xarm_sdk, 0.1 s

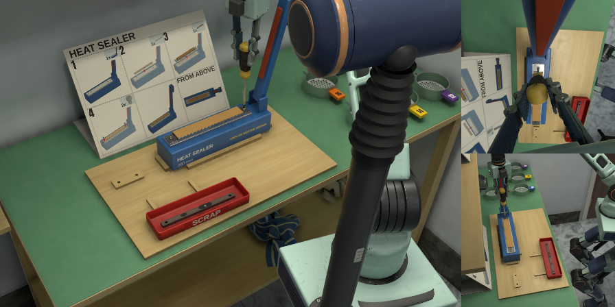R 624 52 1018, -1 0 -100, -84 -54 1, 31. Camera -561 508 1806, 70 -25 -66, -32 -95 2
arm.set_servo_cartesian([623.7, 51.8, 1018.0, 179.6, 0.1, -57.1])
arm.set_gripper_position(190)

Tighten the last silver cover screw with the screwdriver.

arm.set_servo_cartesian([625.7, 50.9, 1014.0, 179.5, -0.4, -86.6])
arm.set_gripper_position(0)
